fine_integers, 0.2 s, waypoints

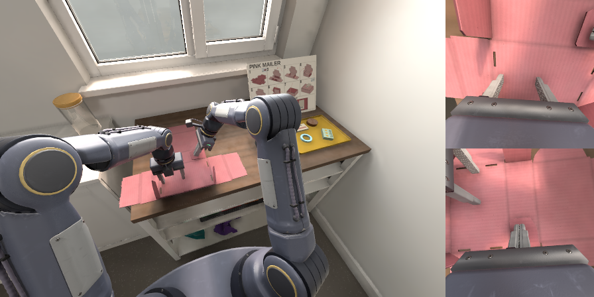R 566 -69 784, 2 47 -88, 100 -3 1, 0. L 469 49 775, 0 0 -100, -3 -100 0, 69. Base. Head -18 47. Camera 47 -25 1356, 65 -21 -73, -31 -95 0
56577,-6879,78362,-19795,-19304,-4995,3,46950,4859,77484,-31401,405,2,6875,0,0,0,-3138,8187

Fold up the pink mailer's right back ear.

56660,-7259,78517,-19999,-19549,-4183,4003,46923,4858,76727,-31343,457,58,6951,4,0,1,-3112,8192
